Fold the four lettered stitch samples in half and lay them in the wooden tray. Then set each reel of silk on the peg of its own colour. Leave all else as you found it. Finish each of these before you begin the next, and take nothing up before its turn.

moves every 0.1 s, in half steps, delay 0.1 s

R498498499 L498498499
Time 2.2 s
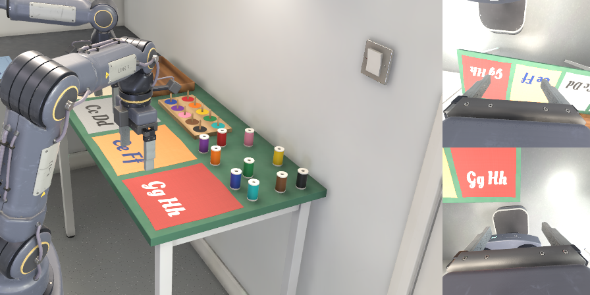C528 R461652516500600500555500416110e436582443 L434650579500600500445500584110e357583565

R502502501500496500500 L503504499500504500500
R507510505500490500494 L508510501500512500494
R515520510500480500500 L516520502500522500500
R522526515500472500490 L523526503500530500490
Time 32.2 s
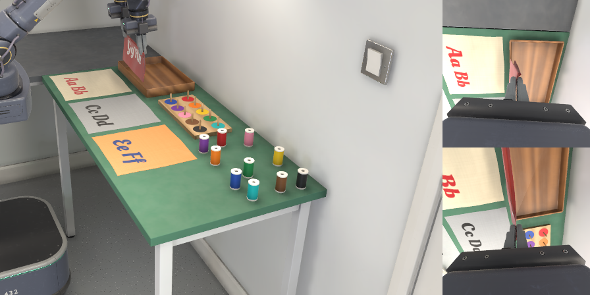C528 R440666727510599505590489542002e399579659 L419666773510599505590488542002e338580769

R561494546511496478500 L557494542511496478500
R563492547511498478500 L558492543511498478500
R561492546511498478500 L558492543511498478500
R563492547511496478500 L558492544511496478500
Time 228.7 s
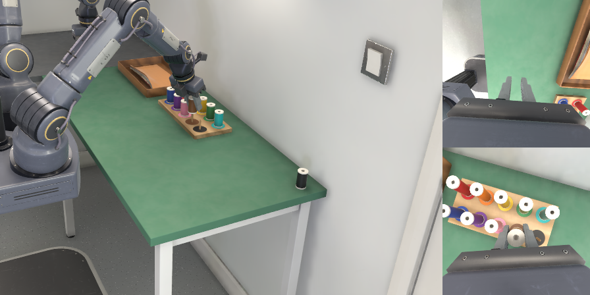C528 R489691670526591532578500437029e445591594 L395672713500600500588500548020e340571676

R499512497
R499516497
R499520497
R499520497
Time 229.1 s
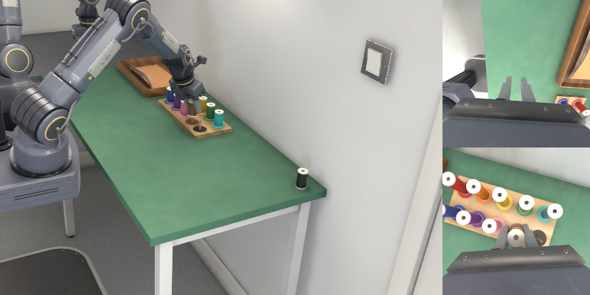C528 R489694670526591532578500437029e446593595 L395672713500600500588500548020e340571676

R499520497
R499516497
R501512498
R501510498
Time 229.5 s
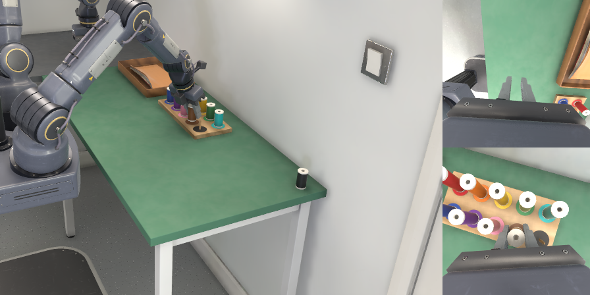C528 R489698670526591532578500437029e446594597 L395672713500600500588500548020e340571676

R499506497
R499504497
R498500499
hold
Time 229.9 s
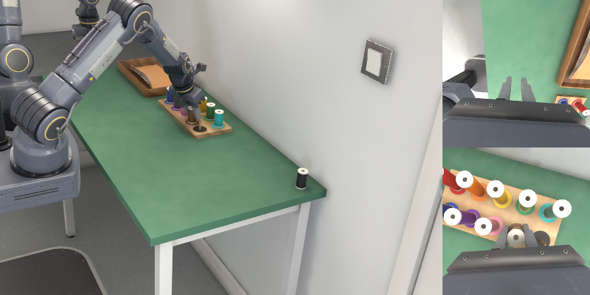C528 R489700670526591532578500437029e447595598 L395672713500600500588500548020e340571676

hold
hold
R499498497500500500512
hold
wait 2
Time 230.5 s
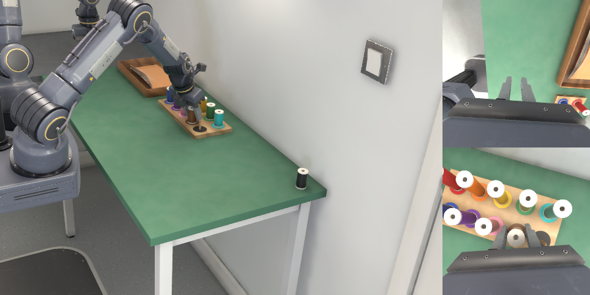C528 R489700670526591532578500437041e447595598 L395672713500600500588500548020e340571676

R499492497
R498480495
R496466494
R494452493
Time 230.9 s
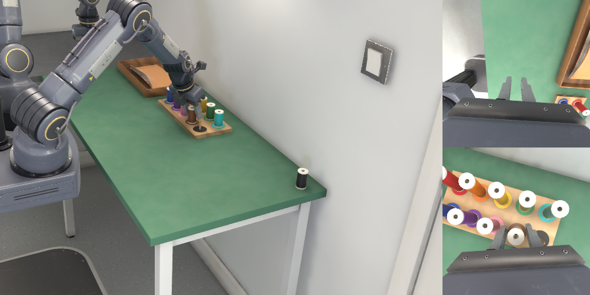C528 R488697669526591532578500437041e446594597 L395672713500600500588500548020e340571676

R494442493
R493438491
R495450491
R496474494
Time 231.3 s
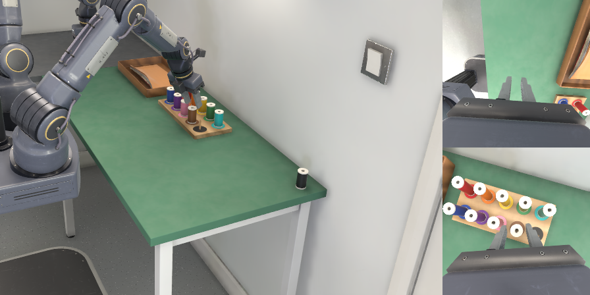C528 R487686668526591532578500437041e444589592 L395672713500600500588500548020e340571676

hold
hold
hold
R513496484500504500500
R529494466500510500504
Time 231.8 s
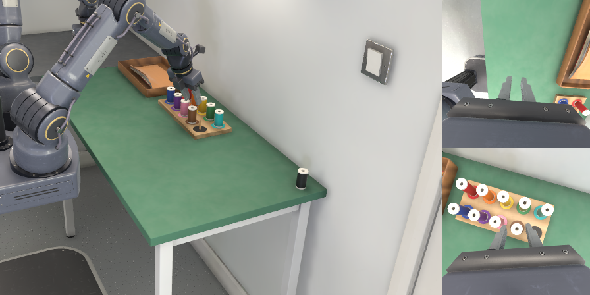C528 R487684668526591532578500437041e443588590 L395672713500600500588500548020e340571676

R547492446500516500500
R558492435501518498506
R566490427501520498500
R564492426501520498500
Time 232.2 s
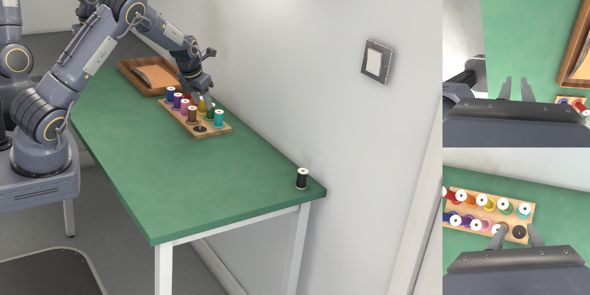C528 R497683657530591529570500429047e444586586 L395672713500600500588500548020e340571676

R566492425501520498500
R564492426501520498503
R566492425501520498500
R566494425501520498500
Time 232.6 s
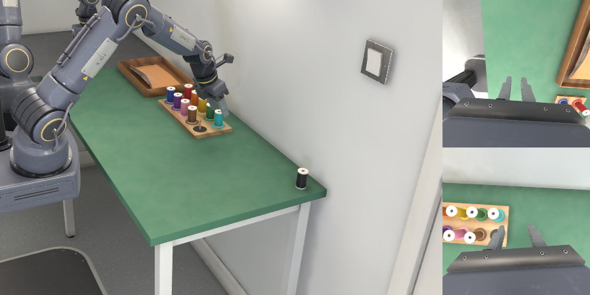C528 R511681642534591525559500419050e447586579 L395672713500600500588500548020e340571676

R566496425501518498500
R564498426501518498500
R564498424501518498500e523514468
R564498426500518500500
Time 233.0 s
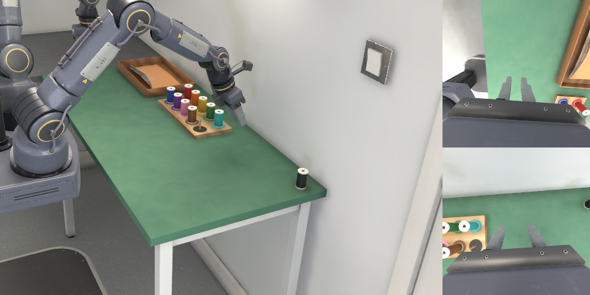C528 R525681628538590521548500412050e450587573 L395672713500600500588500548020e340571676

R567498423500518500500
R564500426501518498500
R565502423501518498500
R564502426501516498500
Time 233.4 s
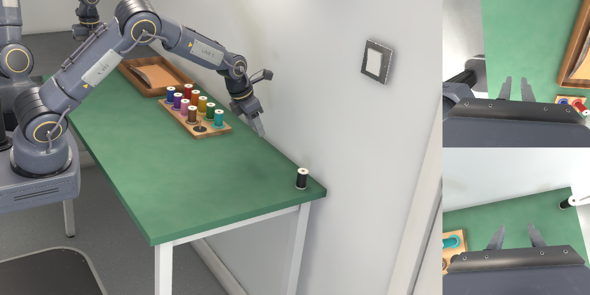C528 R539681613541590516536500407050e455590568 L395672713500600500588500548020e339572676

R564502426501516498500
R564502426501516498500
R564504426501516498500
R563506428501516498500
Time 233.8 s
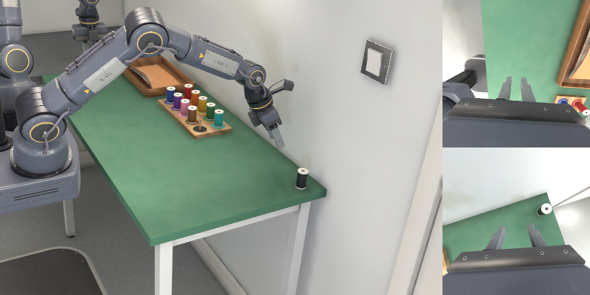C528 R552682597543590511526500403050e461596563 L395672713500600500588500548020e339572676

R560512431501514498500
R558520435501514498500
R551540447501510498500
R539558466501506498500
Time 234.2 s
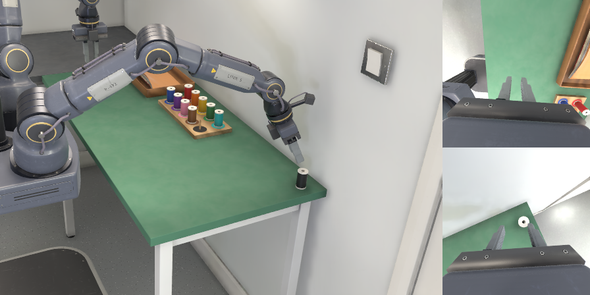C528 R565685584544589507516500401050e467604560 L395672713500600500588500548020e339572676

R527568485
R520566497
R514556503498500499500
R507542505
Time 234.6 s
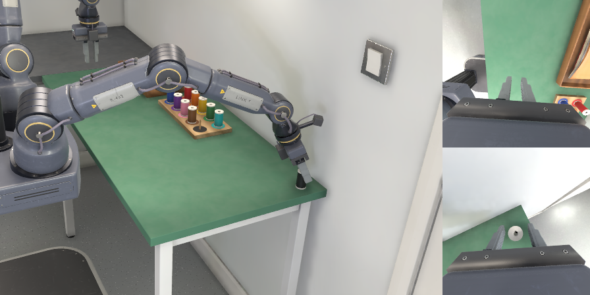C528 R571699581545589507514501401050e473616560 L395672713500600500588500548020e339572675

R503522503
hold
hold
hold
R498498499
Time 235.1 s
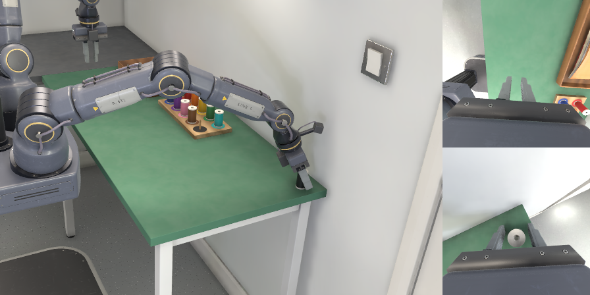C528 R572704582545589506514500401050e475620561 L395672713500600500588500548020e339572675

hold
hold
R497498501
hold
hold
hold
R498498499500500500473
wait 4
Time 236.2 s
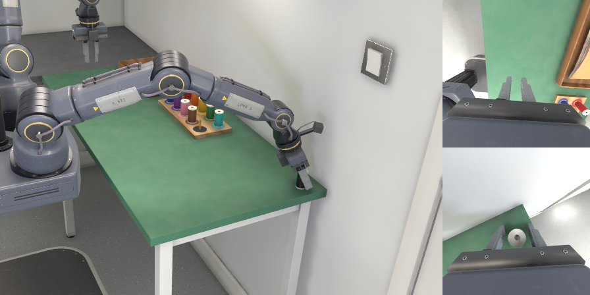C528 R572704582545589506514500401050e475620562 L395672713500600500588500548020e339572675

hold
hold
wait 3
R498484499
R498466499
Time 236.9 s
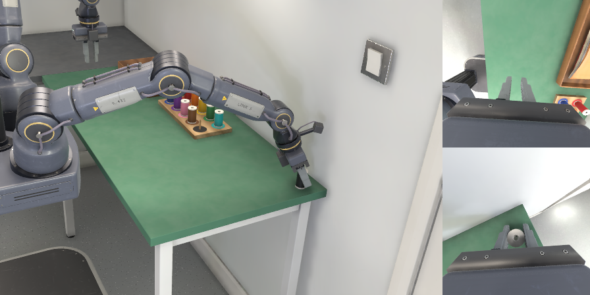C528 R572704582545589506514500401028e475620562 L395672713500600500588500548020e339572676

R497444501
R494432504
R487428512500498500500
R477432521500496500500
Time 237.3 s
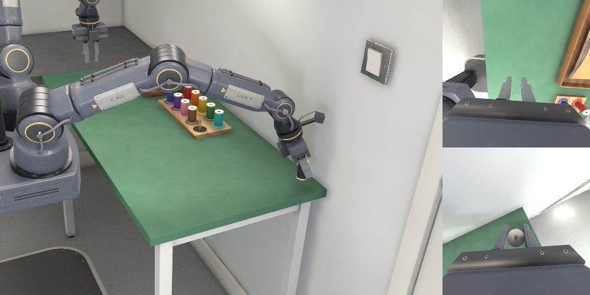C528 R571694582545589506514500401028e473615561 L395672713500600500588500548020e339572675

R466446532500492500500
R459464538500490500500
R457480543500488500500
R454488544500488500500
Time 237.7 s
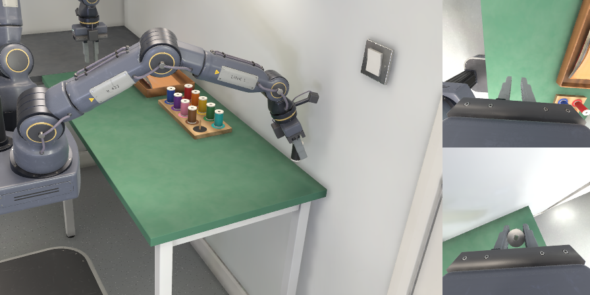C528 R565684588545589508519500402028e468606562 L395672713500600500588500548020e339572676

R450492549502488501500
R448492550502488501500
R446492554500486500500
R443494557500486500500
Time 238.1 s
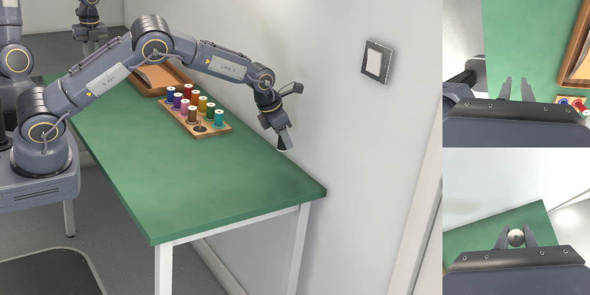C528 R556682598544589513527500404028e463599563 L395672713500600500588500548020e339572676

R444494555500486500500
R444496555500486500500
R443496557500486500500
R446498556500486500500
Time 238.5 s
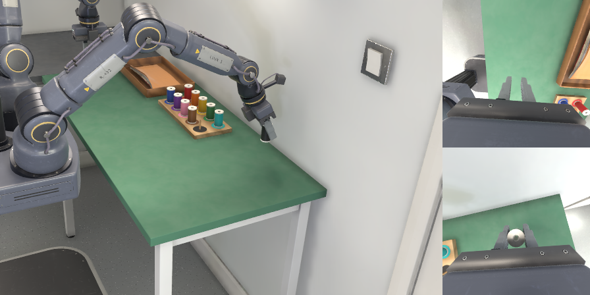C528 R545681609543589517537500407028e458593566 L395672713500600500588500548020e340572676

R446498554500486500500
R446498554502488501500
R444498553501488503500
R444498555500486500500
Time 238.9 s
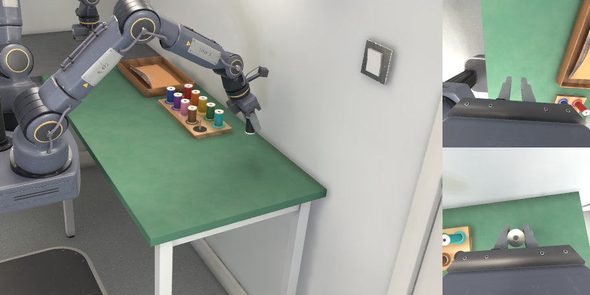C528 R534681621541589521545500411028e454590569 L395672713500600500588500548020e340572676

R442498554500486500500
R444498553500486500500
R444498555500486500500
R443500557500486500500e489494517
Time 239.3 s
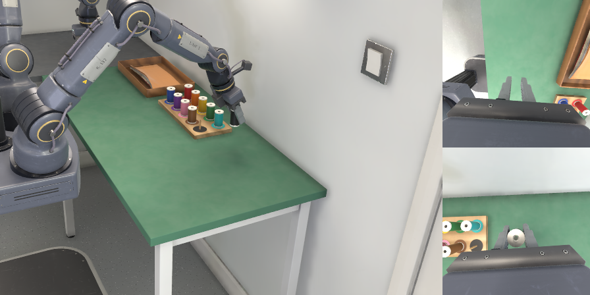C528 R522681632538589524554500416028e450587573 L395672713500600500588500548020e340572676

R444500555500486500500
R445500551502486501500
R449502548502486501500
R449502548500488500500
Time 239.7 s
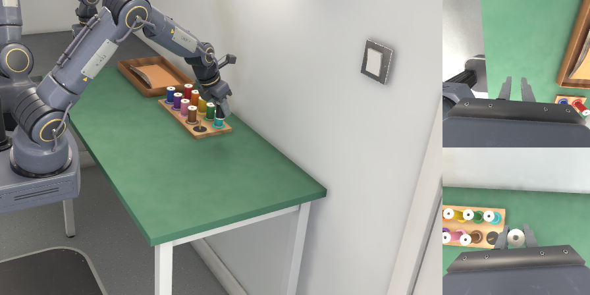C528 R511681643536589528562500421028e447586577 L395672713500600500588500548020e340571676

R454502546500488500500
R458506541500490500500
R465520534500492500500
R472532528500494500500
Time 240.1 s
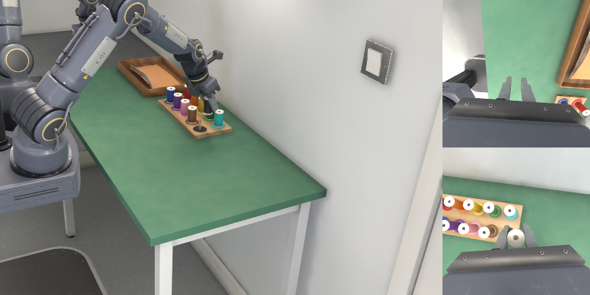C528 R501682653533589531568500427028e445585581 L395672713500600500588500548020e340571676

R480534518500494500500
R487526510
R492514503
R497504501
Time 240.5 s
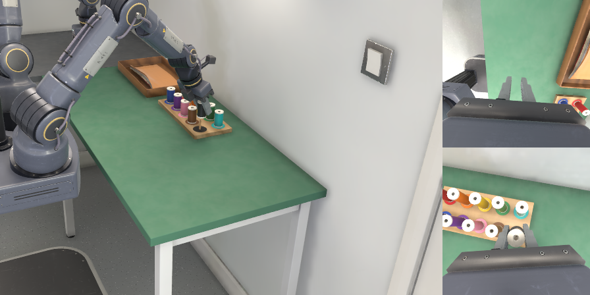C528 R497689657532589532571500429028e445587587 L395672713500600500588500548020e340571676

hold
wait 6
R500500496
R498502495
R498504495
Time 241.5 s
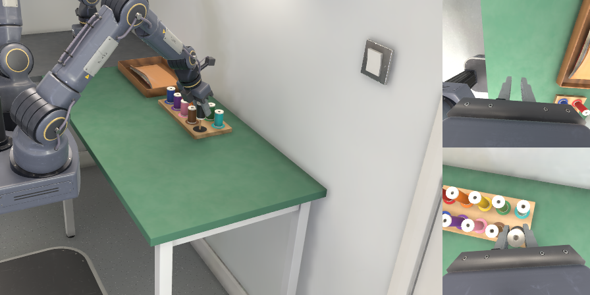C528 R497689658532589532571500429028e445588587 L395672713500600500588500548020e340571676

R497506497
R499510497
R499512497
R499514497
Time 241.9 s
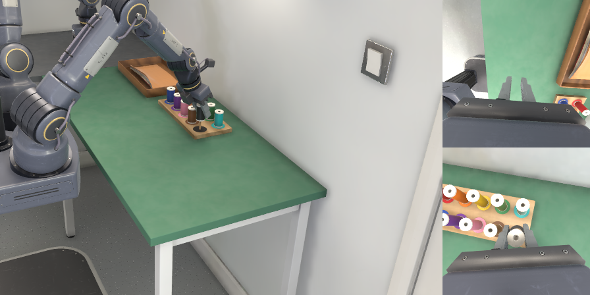C528 R496691657532589532571500429028e445588588 L395672713500600500588500548020e340571676

R499516497
R499518497
R499520497
R499520497
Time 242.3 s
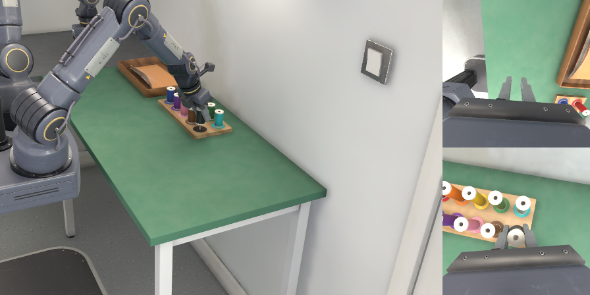C528 R496694657532589532571500429028e446590589 L395672713500600500588500548020e340571676

R499518497
R501512498
R501508498
R499506497
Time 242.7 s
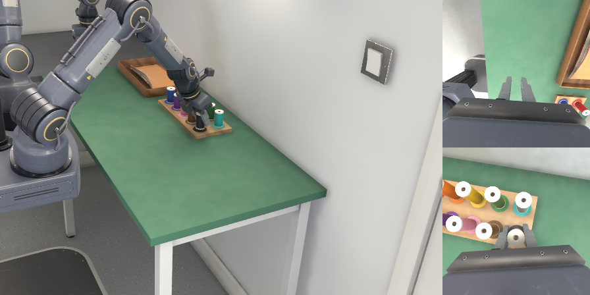C528 R496698657532589532571500429028e447591591 L395672713500600500588500548020e340571676

R499504497
R499502497
hold
hold
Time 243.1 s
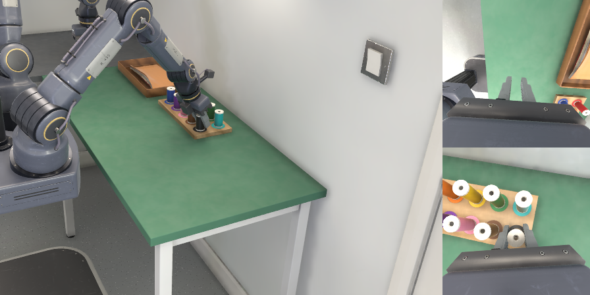C528 R496699657532589532571500429028e447592592 L395672713500600500588500548020e340571676

R499498497500500500512
hold
hold
hold
hold
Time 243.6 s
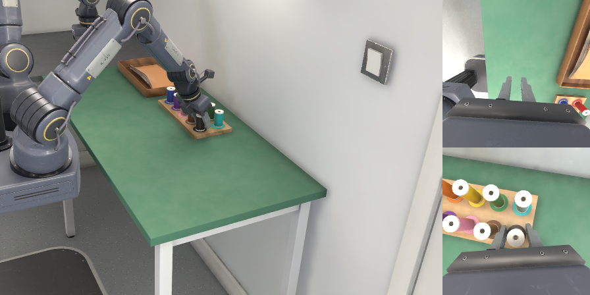C528 R497699657532589532571500429040e447592592 L395672713500600500588500548020e340571676

hold
R498492499
R497482497
R495466496
R494452493
R494440493
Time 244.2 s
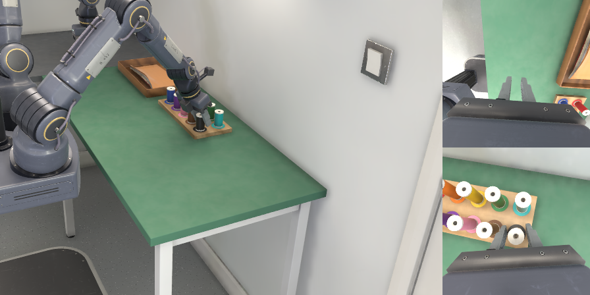C528 R496696657532589532571500429040e446590590 L395672713500600500588500548020e340571676

R493436491
R494450493
R495472496
hold
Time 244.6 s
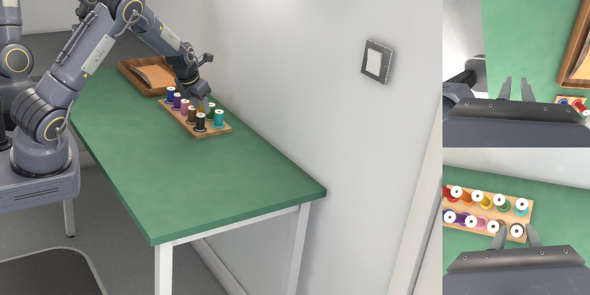C528 R495685656532589532571500429040e443585584 L395672713500600500588500548020e340571676

hold
hold
R492480488497502503510 L499498497500500500515
R480462475493504506527 L499498497500500500530
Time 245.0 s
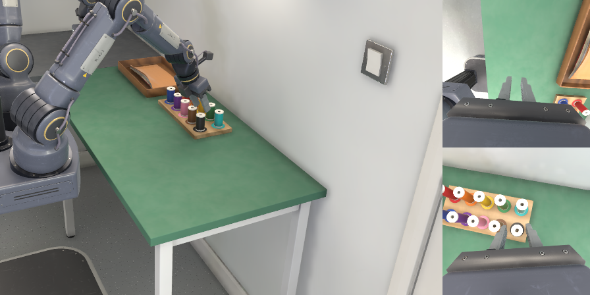C528 R495684655532589532571500429040e443584584 L395672713500600500588500548020e340571676

R468446457491506512500
R456448442488508515540 L499498497500500500540
R448454430485508516534 L499498497500500500527
R444462424485508516534 L498498499500500500528
